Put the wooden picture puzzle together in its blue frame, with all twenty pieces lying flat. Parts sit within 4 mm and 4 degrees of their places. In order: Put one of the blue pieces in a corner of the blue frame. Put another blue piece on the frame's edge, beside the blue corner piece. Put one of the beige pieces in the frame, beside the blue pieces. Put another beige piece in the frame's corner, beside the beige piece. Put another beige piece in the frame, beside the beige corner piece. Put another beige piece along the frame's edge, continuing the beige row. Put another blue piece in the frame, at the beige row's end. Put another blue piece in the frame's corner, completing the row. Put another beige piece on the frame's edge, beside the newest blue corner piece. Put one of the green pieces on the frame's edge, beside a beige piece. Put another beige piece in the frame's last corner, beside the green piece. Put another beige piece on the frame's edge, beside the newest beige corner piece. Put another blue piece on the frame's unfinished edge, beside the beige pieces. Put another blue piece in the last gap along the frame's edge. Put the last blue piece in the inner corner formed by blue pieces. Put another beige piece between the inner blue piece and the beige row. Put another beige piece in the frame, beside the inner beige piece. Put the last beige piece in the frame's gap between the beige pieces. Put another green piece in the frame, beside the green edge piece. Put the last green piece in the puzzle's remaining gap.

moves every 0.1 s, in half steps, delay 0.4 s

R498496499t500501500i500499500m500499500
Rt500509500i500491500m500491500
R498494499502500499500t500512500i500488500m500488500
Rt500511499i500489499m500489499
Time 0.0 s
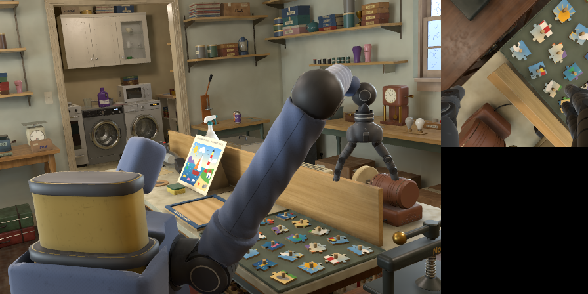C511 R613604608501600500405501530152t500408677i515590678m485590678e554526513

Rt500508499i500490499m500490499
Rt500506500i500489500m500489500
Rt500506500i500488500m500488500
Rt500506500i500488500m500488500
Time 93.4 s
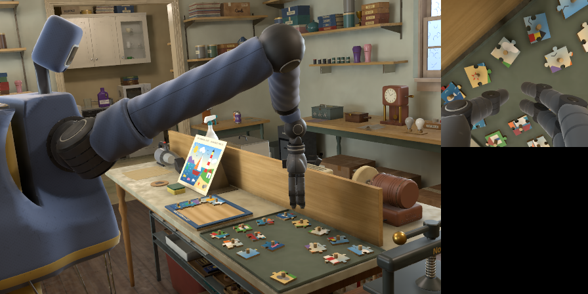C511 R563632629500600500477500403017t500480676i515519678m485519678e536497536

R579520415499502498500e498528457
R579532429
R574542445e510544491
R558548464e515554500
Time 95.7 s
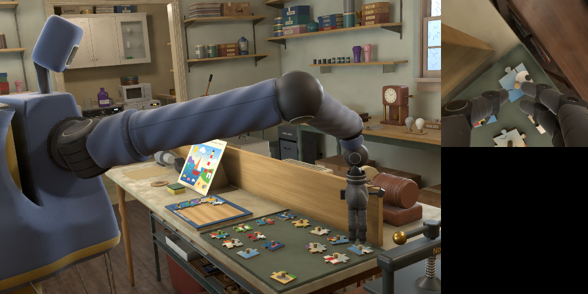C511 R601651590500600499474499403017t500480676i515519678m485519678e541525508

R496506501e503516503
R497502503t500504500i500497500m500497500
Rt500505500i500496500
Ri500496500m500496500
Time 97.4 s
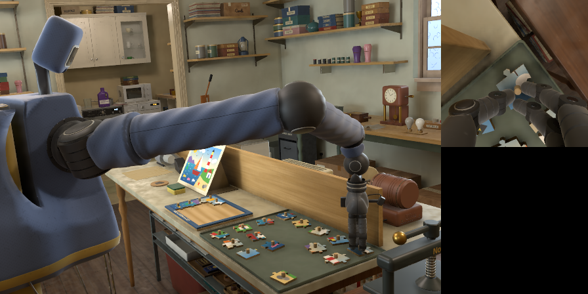C511 R601657590500600499474499404002t500490676i515519678m485508678e542531508

R496474499
R496472499
R498474499
R498480501
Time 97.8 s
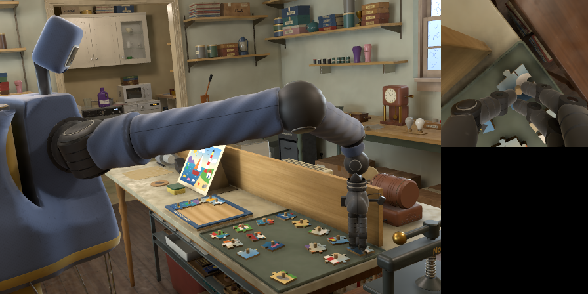C511 R601656590500600499474499404000t500492676i515519678m485508677e542531508

R498488501
hold
hold
R492476502
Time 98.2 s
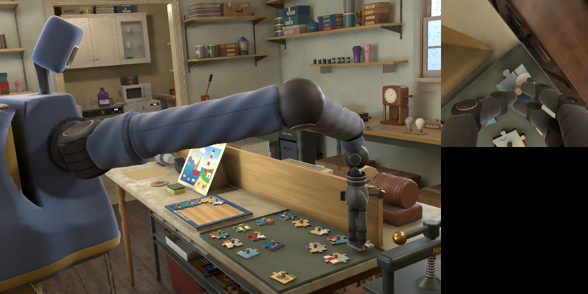C511 R601651590500600499474499404000t500492676i515519678m485508677e541529507

R485456506
R466440518500508500500
R445436533500518500500
R428442554498532501500e501478516
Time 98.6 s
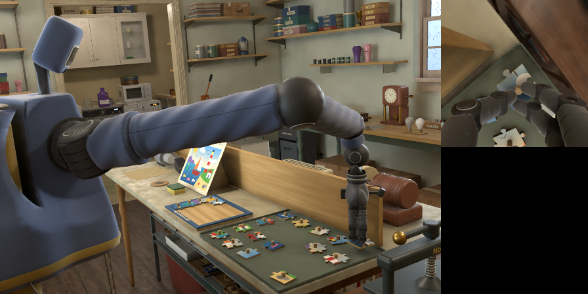C511 R601650590499600499474499404000t500492676i515519678m485508677e541528507

R420454575499544502500e507482538
R418468592499556502500e512490555
R422482597499562502500e514498565
R424488597499566502500e514500571
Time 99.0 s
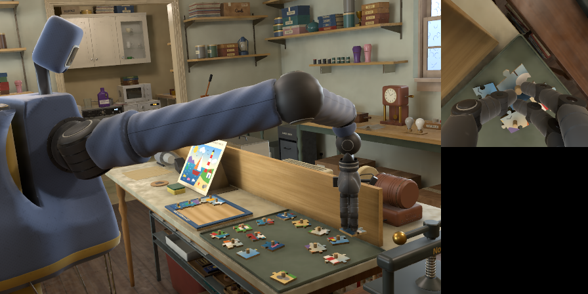C511 R594639594500600499467499405000t500492676i515519678m485508677e540524505

R429492593501568502500e512500569
R432494590500570500500e506482571
R435496585501570502500e501468575
R438496582501570502500e498470573
